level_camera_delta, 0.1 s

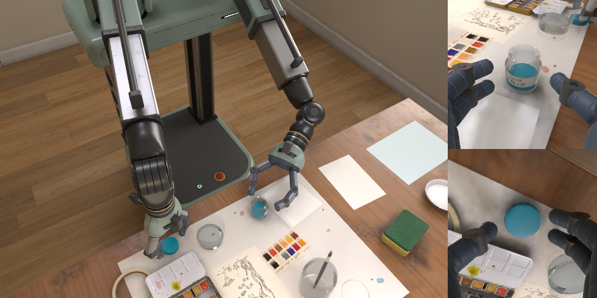R -126 767 389, 0 100 0, 51 0 86, 52, tips 0 -34 145, 12 34 147, -12 34 147. L 99 764 505, -50 36 -79, -84 0 54, 57, tips 0 37 145, 12 -37 146, -12 -37 146. Camera 798, 0 76 65, 100 0 0

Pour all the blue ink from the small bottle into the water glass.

R498514499500500500502t500499500i500501500m500501500 L490508485500500500491t500497500i500503500m500503500
